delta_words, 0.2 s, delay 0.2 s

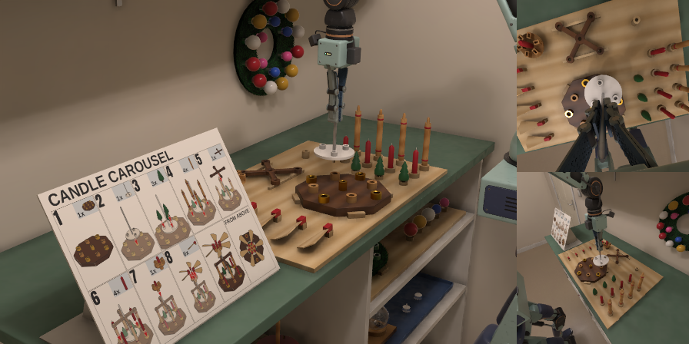R 184 447 1602, -1 100 1, 59 0 81, 6. Base. Camera 649, 0 35 94, 100 0 0

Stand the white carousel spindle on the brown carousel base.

R right 16 down 3 near 69 tipnear 1 close 6 B500500500
